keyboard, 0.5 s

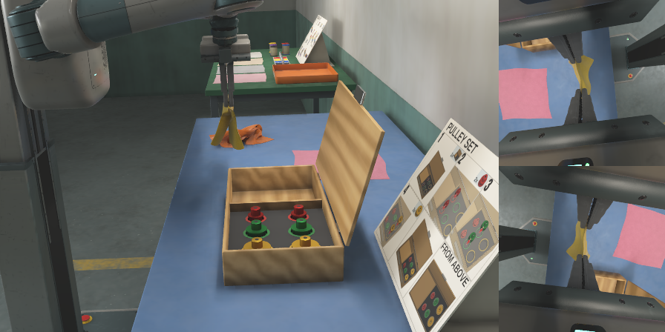R -71 347 1518, 0 99 14, 100 0 2, 2. L -75 346 1607, 1 99 -14, -100 0 -2, 3. Base. Camera 1379, -1 33 94, 100 4 0

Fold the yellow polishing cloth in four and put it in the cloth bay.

R> s1 x2 L> s1 x3 B 59 -118 0.1
